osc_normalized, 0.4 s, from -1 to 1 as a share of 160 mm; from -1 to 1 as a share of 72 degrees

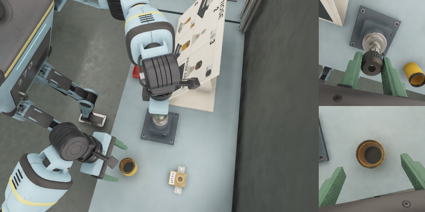R 501 -225 88, 43 3 -90, 7 -100 0, 88. L 577 -45 170, -1 0 -100, 22 -97 0, 30. Camera 653 -293 810, -11 37 -92, 95 30 0

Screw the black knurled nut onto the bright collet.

[0.000, 0.000, 0.000, 0.000, 0.000, 0.000, -0.61, 0.018, -0.023, -0.023, 0.001, 0.002, 0.046, 1.00]
